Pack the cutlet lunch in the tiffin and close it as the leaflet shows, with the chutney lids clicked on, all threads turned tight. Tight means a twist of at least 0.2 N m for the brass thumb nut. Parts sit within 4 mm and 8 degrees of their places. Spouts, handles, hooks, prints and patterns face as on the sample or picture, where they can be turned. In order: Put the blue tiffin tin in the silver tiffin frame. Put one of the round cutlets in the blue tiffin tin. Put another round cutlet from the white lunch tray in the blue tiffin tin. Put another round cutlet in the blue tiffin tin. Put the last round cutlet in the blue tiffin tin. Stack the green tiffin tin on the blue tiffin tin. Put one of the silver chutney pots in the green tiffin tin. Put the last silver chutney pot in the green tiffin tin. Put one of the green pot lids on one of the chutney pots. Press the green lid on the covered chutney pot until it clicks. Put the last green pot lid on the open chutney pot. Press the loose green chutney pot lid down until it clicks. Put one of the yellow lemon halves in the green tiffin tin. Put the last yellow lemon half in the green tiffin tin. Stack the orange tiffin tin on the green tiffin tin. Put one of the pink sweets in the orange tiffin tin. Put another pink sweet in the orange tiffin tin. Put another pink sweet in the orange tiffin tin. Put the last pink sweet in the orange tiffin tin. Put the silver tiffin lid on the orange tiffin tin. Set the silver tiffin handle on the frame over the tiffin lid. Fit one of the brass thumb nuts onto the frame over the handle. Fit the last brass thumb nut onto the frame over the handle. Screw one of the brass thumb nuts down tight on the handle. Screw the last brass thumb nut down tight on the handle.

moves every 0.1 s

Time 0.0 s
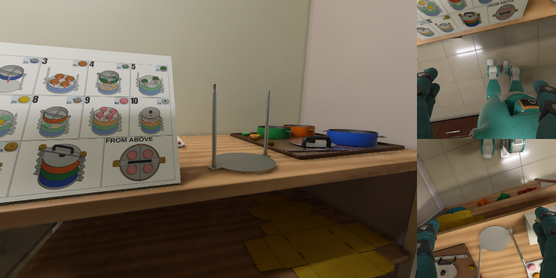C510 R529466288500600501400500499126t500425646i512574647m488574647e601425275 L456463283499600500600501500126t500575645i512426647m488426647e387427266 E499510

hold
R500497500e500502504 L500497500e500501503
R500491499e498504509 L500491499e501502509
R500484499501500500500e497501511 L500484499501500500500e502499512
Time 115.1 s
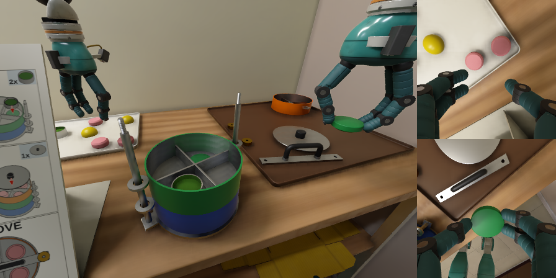C531 R560530314500600500593500464038t500472645i512527646m488527646e585461244 L431539342498600502591503458050t500534646i512467647m488467647e385447293 E530530

L451506521499502500500
L451507521499502500500
L452507521500503499500
L451507521
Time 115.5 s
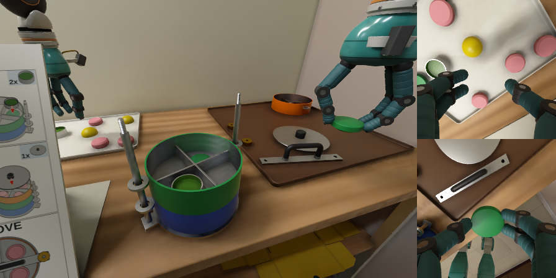C531 R560530314500600500593500464038t500472645i512527646m488527646e585461244 L407542353499600500589501455050t500534646i512467647m488467647e381449291 E530530

L451506521500502500500
L453508520500503500500
L457510519500503500500e509508511
L468512514
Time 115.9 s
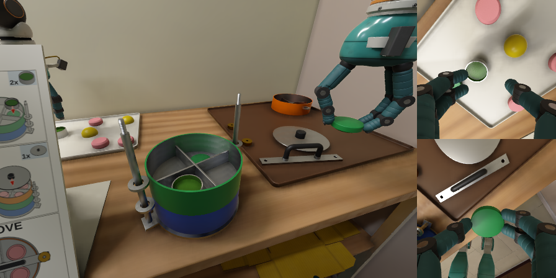C531 R560530314500600500593500464038t500472645i512527646m488527646e585461244 L389545360500600500588500452050t500534646i512467647m488467647e383452294 E530530

L481512509
L491509503500501500500
hold
hold
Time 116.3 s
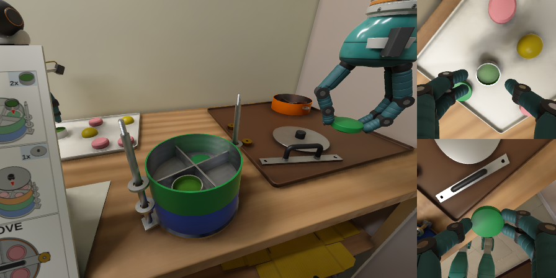C531 R560530314500600500593500464038t500472645i512527646m488527646e585461244 L384549363501600500587499451050t500534646i512467647m488467647e385455297 E530530

hold
L501508497500504501500
L501515495500507501500
L501519496500506500500
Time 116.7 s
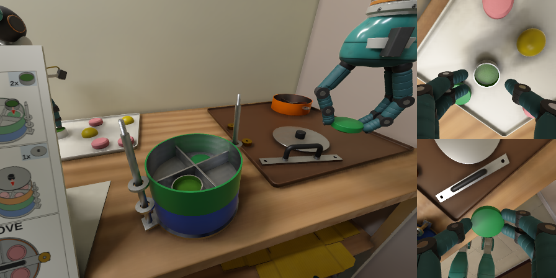C531 R560530314500600500593500464038t500472645i512527646m488527646e584461244 L384553361500600500584500446050t500534646i512467647m488467647e385456297 E530530

L500518498500504500500
L500517499500502500500
L501514500
L500508500
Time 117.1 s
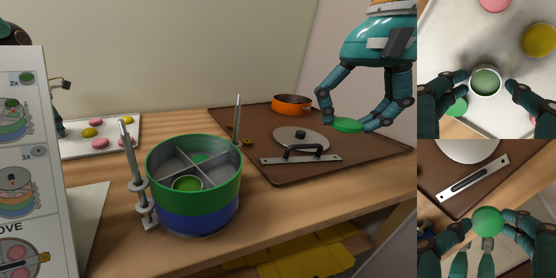C531 R560530314500600500593500464038t500472645i512527646m488527646e585461244 L385560361500600500583500444050t500534646i512467647m488467647e387459298 E530530

hold
hold
L500500500t500495500i500505500m500505500
hold
Lt500495500i500505500m500505500
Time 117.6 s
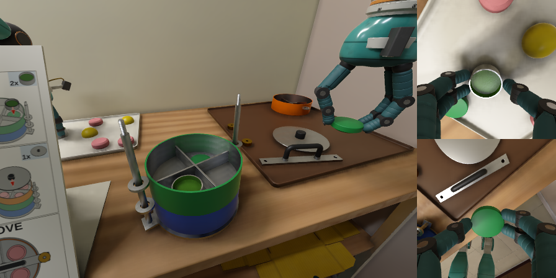C531 R560530314500600500593500464038t500472645i512527646m488527646e585461244 L385560361500600500583500444042t500530646i512471647m488471647e387460299 E530530

Lt500494500i500506500m500506500
Lt500494500i500506500m500506500
Lt500499500i500501500m500501500
Lt500495499i500503499m500503499
L500501500t500492497i500505498m500505498
Lt500490497i500507498m500507498
hold
Lt500490497i500508498m500508498
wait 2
